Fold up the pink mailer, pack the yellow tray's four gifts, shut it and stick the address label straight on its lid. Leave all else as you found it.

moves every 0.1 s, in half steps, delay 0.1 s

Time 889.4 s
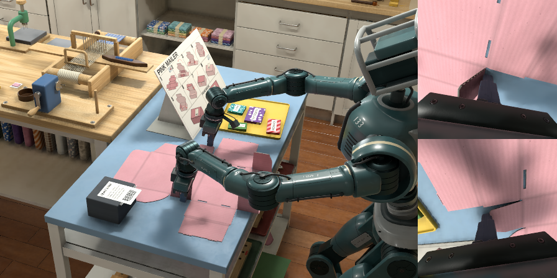C533 R510798682492599509472506404000e585740700 L488802606493599516471513405000e542737542

R492472481483498504500
R492472475467496509500
R490474468454494512500
R489478460457496511500
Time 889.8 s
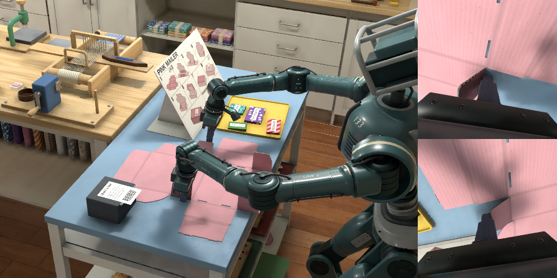C533 R509792678487599492474488404000e587739702 L488802606493599516471513405000e542737542

R487482450470496509500
R485488446489498504500
R483494442503500500500
R483506442
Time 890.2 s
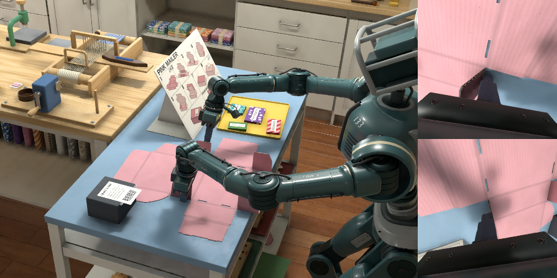C533 R506788668482595475477472407000e588742703 L488802606493599515471513405000e542737542

R485520446504500498500
R487532456
R489540463e489510473
R493540476e494512482
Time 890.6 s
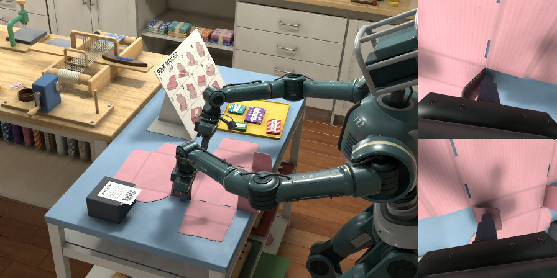C533 R503793657483596478476475406000e583743694 L488802606493599516471513405000e542737542

R496532489e496510489
R497524495
R497516497
R498512499
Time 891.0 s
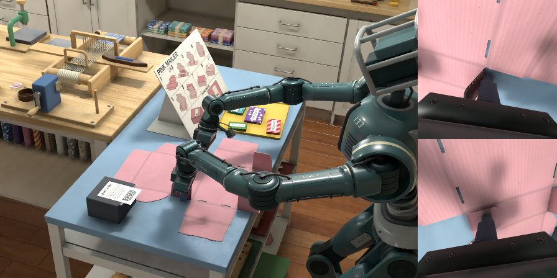C533 R502798654483596478476475406000e582744691 L488802606493599516471513405000e542737542

hold
hold
R503478515504502498500 L500490500
R509442530510502498500 L499472492
R511414540513500497500 L498454483500500500500
